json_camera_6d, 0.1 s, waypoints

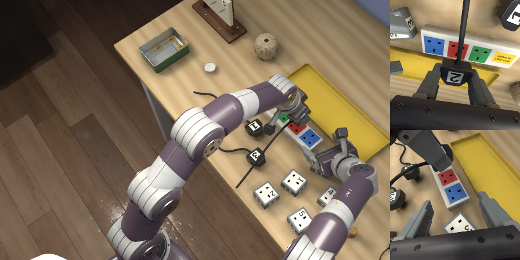R 347 42 1291, -19 -34 92, 92 -40 4, 82. L 288 -44 1316, 38 22 90, -63 -65 43, 49. Camera 1293, -12 -45 -88
{"right": {"position": [0.347, 0.042, 1.291], "rotation": [-0.351, -0.853, -0.387, 0.917, -0.396, 0.040], "gripper": 0.082}, "left": {"position": [0.288, -0.044, 1.316], "rotation": [-0.681, 0.724, 0.107, -0.626, -0.652, 0.428], "gripper": 0.049}}

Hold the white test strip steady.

{"right": {"position": [0.351, 0.042, 1.291], "rotation": [-0.374, -0.838, -0.397, 0.908, -0.418, 0.028], "gripper": 0.082}, "left": {"position": [0.286, -0.045, 1.316], "rotation": [-0.686, 0.720, 0.106, -0.621, -0.655, 0.430], "gripper": 0.039}}
